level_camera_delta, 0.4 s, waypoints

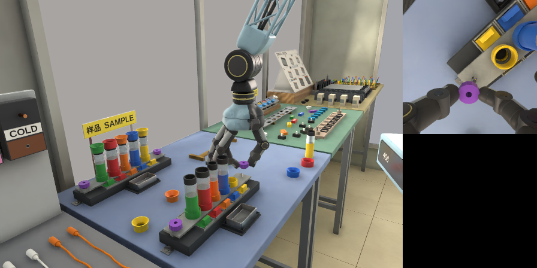R 109 339 775, 0 100 1, -99 0 -14, 23, tips 0 -26 175, 30 94 176, 0 21 177, -30 97 176. Base. Camera 426, -1 31 95, 100 4 0

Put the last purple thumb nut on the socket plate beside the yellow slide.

R496509493499500500486t500518494i500501500m500472488r500498501 B500500500
